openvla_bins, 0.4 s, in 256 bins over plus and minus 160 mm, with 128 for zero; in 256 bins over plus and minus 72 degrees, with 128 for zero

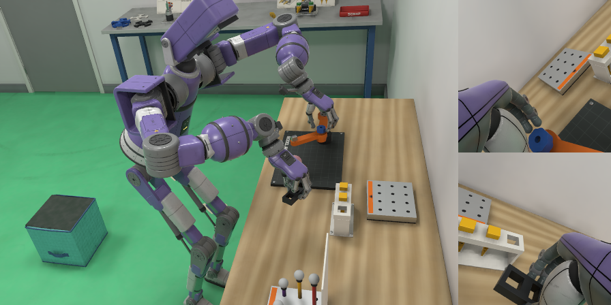R 196 114 1293, 12 83 55, 74 29 -60, 26, tips 15 26 124, 24 67 126, 6 67 126, -10 43 56. L 317 -91 1526, 14 81 57, -87 -18 47, 40, tips 15 -19 124, 24 -74 125, 6 -74 125, -10 -41 66. Base. Camera 970, -12 -83 -55

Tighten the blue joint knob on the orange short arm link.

128 128 128 128 128 128 30 128 128 128 128 128 128 128 128 128 128 128 128 128 129 128 117 63 82 104 128 128 128 128 128 128 128 128 128 128 128 128 128 128 128
